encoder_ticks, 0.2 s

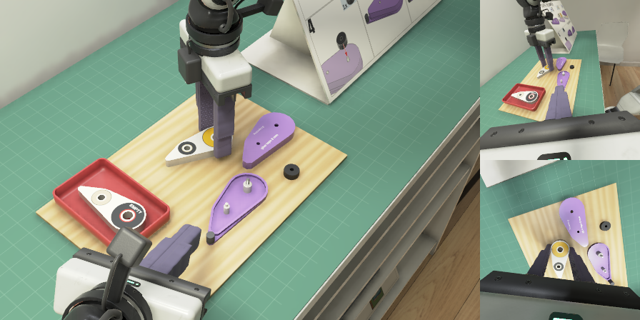R joints 107 43 -115 84 -76 78 -3, 530 -277 24, 0 0 -100, -65 76 0, 45. L joints 79 36 -84 89 -48 49 -62, 490 -44 97, -7 -87 -49, -100 7 0, 0. Torso joints 302. Base. Camera 346 326 652, 16 -66 -73, -97 -26 3
3264,2536,740,3002,1182,2938,2010,45,2948,2455,1093,3058,1498,2605,1343,0,302,0,0,2048

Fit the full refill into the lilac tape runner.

3265,2538,740,3004,1181,2939,2010,35,2948,2455,1093,3058,1498,2605,1343,0,302,0,0,2048
